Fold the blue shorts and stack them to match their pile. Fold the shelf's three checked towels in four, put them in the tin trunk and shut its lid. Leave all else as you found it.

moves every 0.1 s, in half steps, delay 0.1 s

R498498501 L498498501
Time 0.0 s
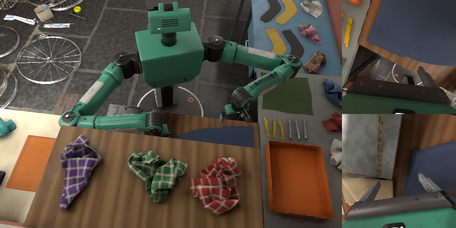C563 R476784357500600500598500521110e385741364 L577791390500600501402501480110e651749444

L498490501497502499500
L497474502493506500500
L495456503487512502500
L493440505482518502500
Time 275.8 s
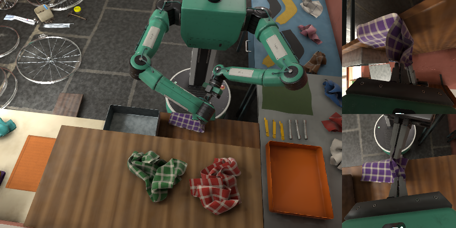C563 R534790391506594534600496494003e458720427 L537790408451547427570472435003e629716404

R442516503487470492500 L441514516484516472500
R440516504487470492500 L441516516484516472500
R441518506488468493500 L441520516482514474500
R445524504488468493500 L441524516483514475500
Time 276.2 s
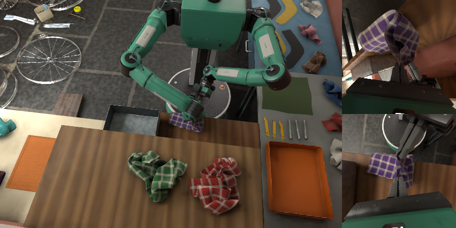C563 R522794393505596529598489518003e447722432 L525794409453547426554449433003e609713403

R446530503487468495500 L444528517483512475500
R447534504484468494500 L446532517483510475500
R446534506482468495500 L446534517483510475500
R447534504483468497500e459508528 L446534517483512475500e440544514
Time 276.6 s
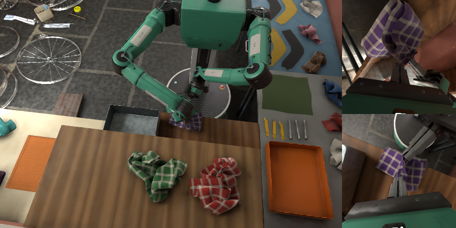C563 R511800395504597522590487541003e437724437 L513800411456546423538431438003e590715406

R453534503482472498500e465506524 L451534517484508477500e460564508
R462534501481478501500e480502514 L460536515486506480500e466568511
R470528501484484501500e475510520 L469528514490504485500e475554510
R478520500487490499500 L477518513493502490500e481536508
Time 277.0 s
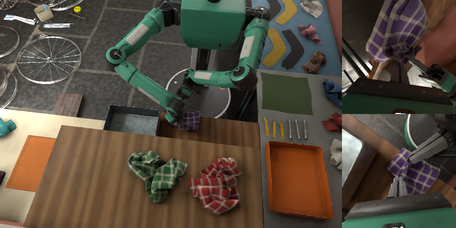C563 R501807397502599512579491560003e429725443 L503808412460543419521419446003e579725409

R489510498 L489510512497502495500e489518505
R498502497494498502500 Le497510502
L501498509
hold
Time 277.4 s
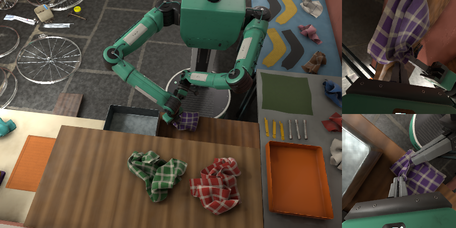C563 R497810397502600508576493564003e426727445 L500810413461542418516415449003e576730410

hold
hold
R497500499 L498500511502498499500e503518501
R493502505496500501500 L498504511501494497500e498530504
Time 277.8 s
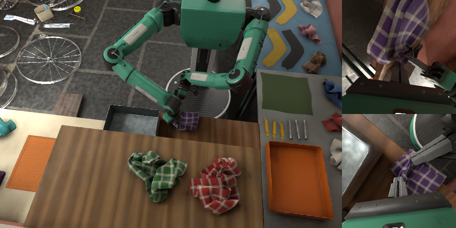C563 R497810397502600507576494564003e426727445 L500810413462542418516415449003e576730410

R490504510491500501500 L497508514498490494500e499548506
R486504512491500501500 L493508514497486492500e497560509
R486506515491502501500 L495510513497484492500e493566514
R487510513 L498512511496484491500e491560516
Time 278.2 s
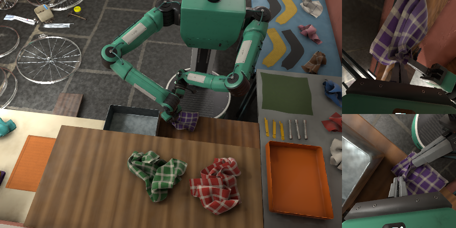C563 R495811400501600503576497565003e423727448 L498812414471543414515414452003e576739411

R491514511 L498514508496484491500e488554518
R493514507498500501500 L500512507495486493500e485542517
R496510505 L500508507497488495500e486530515
R499506506 L502506506498490497500e486518512
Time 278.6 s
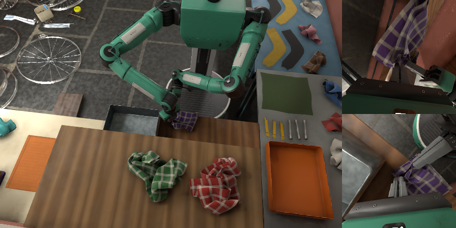C563 R493814402501600501577498564003e420728450 L498815415483541411514411456003e573749415

R499502503 L502502506499494498500
hold
hold
hold
